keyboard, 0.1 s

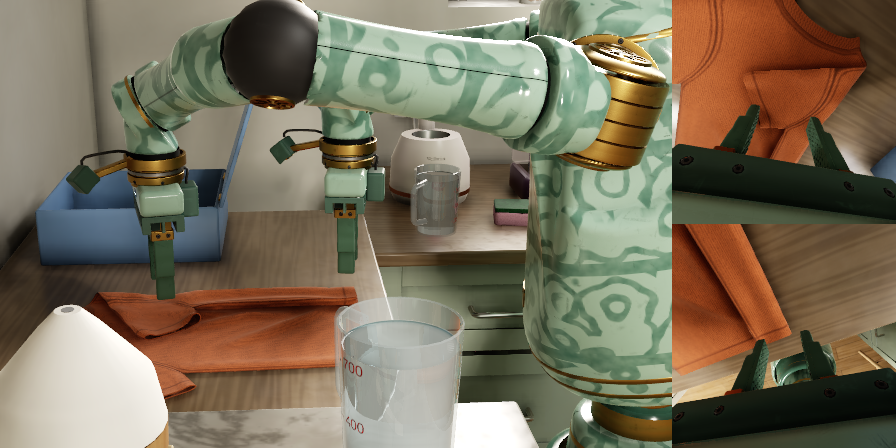R 13 406 1129, 0 100 0, 9 0 100, 39. L -206 403 1049, 0 100 0, -28 0 96, 57. Base. Camera 460, 0 31 95, 100 0 0

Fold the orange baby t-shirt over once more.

R> r3 s4 e2 x5 L> d1 r4 s1 x21
